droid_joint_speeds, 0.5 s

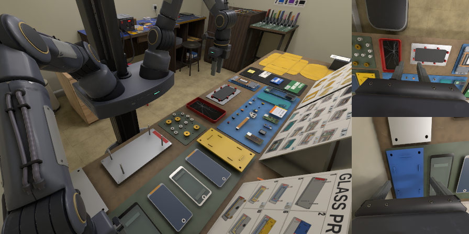R joints 24 55 1 54 -22 64 -15, 588 -441 62, 0 0 -100, -2 100 0, 107. L joints 1 8 -10 120 -24 50 3, 349 301 173, 0 0 -100, 1 100 0, 35. Torso joints 512. Base. Camera 755 -377 533, -54 54 -65, 70 72 1

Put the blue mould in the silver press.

[0.06, 0.11, -0.01, -0.02, 0.00, -0.11, -0.02, 0.03, 0.00, 0.00, 0.00, 0.00, 0.00, 0.00, 0.00, 0.68, 0.000, 0.000, 0.000, 0.000]
